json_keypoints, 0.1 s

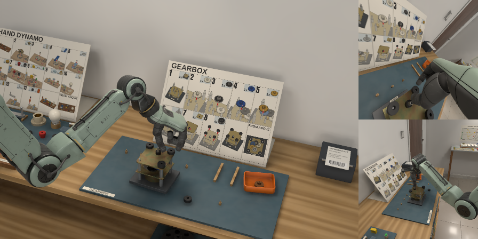R 554 -385 986, 0 -1 -100, 36 -93 1, 15, tips 19 32 148, 20 81 150, 8 53 81, -14 49 72. Camera -777 -711 1944, 83 19 -53, 25 -97 4
{"arm": {"points": [553.5, -383.5, 1105.7, 547.1, -368.7, 985.5, 560.0, -401.7, 985.9], "thumb": [19.1, 32.3, 148.4], "index": [20.5, 81.2, 149.9], "middle": [8.2, 52.5, 81.3], "ring": [-13.5, 49.3, 71.8]}}

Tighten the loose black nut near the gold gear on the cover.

{"arm": {"points": [551.2, -384.4, 1104.6, 541.0, -371.1, 984.4, 563.6, -399.2, 984.8], "thumb": [19.2, 31.2, 148.4], "index": [20.5, 81.2, 149.3], "middle": [8.2, 52.5, 87.3], "ring": [-13.6, 48.3, 78.8]}}
